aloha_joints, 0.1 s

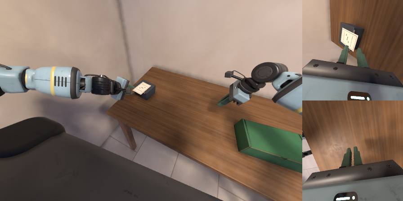R joints 108 35 -85 73 97 -78 -44, 615 -197 146, 4 29 -96, 99 -16 0, 8. L joints 125 66 -122 119 34 -38 -20, 560 294 134, 73 -19 -66, -63 18 -75, 26. Torso joints 434. Base. Head 20 48. Camera 173 26 543, 63 23 -74, 34 -94 0
[2.188, 1.150, -2.137, 2.085, 0.591, -0.666, -0.354, 0.24, 1.892, 0.613, -1.488, 1.269, 1.698, -1.368, -0.775, 0.08, 0.434, 0.000, 0.000, 0.000, 0.349, 0.836]

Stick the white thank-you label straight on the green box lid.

[1.967, 1.193, -2.018, 2.073, 0.169, -0.602, -0.100, 0.24, 1.893, 0.613, -1.488, 1.269, 1.698, -1.368, -0.775, 0.08, 0.434, 0.000, 0.000, 0.000, 0.348, 0.836]
